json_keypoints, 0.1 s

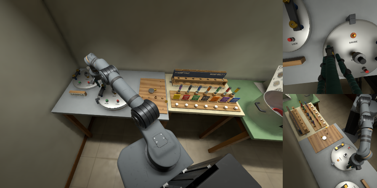R 778 120 112, 19 -2 -98, 1 -100 2, 42. Base. Head -28 51. Camera 7 132 832, 55 -29 -78, -47 -88 0
{"arm": {"points": [755.4, 121.8, 229.5, 777.6, 150.3, 111.0, 778.0, 88.7, 112.3]}, "base": [0.0, 0.0, 0.000], "head": [-0.490, 0.893]}

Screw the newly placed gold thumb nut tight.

{"arm": {"points": [756.3, 120.5, 229.7, 762.9, 146.3, 108.7, 792.7, 92.7, 114.6]}}
